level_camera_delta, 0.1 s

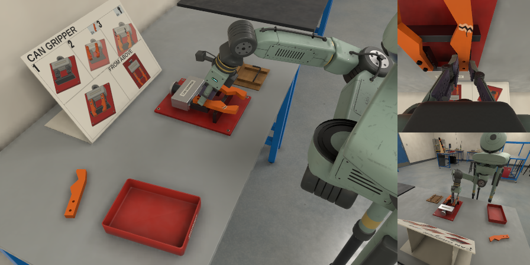R 7 634 782, -38 91 18, -44 0 -90, 21. Base. Camera 712, -1 71 70, 100 2 0

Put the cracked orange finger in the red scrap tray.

R500494500500501500490 B500500500
